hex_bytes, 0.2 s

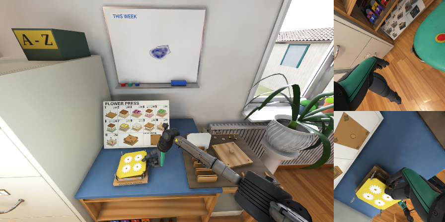R -110 527 406, -89 44 -9, 44 90 7, 0, tips 16 41 125, 24 55 125, 7 54 126, -10 42 56, -22 42 51. L -375 935 -92, -17 92 -35, 7 -34 -94, 96, tips 15 12 123, 21 -106 124, 4 -106 125, -13 -107 122, -28 -104 102. Base. Head -3 26. Camera 1392, 0 50 87, 100 0 0

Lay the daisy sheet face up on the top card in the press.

80380B801800800800FFF7FB7D28167FF80D80380081480C800800800800800800800800800800800800000800800800800800800800800800800800800800800800800800800800800
